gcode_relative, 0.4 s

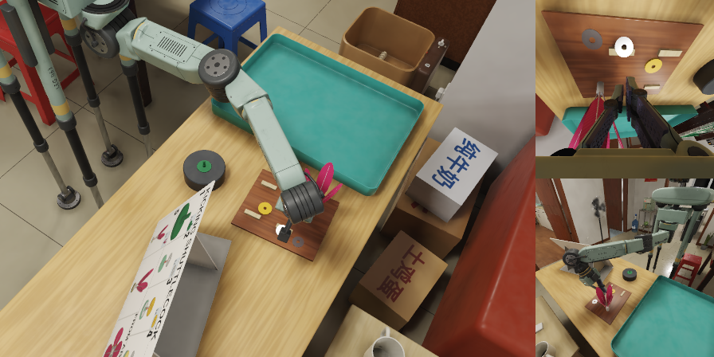R 846 -85 84, -21 41 -89, -97 -21 13, 4. Base. Camera 1041 -661 1115, -24 50 -84, 84 53 8

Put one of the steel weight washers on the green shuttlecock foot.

G91 G1 X1.1 Y0.6 Z-7.6 A0.3 B0.2 C0.1 S6.8
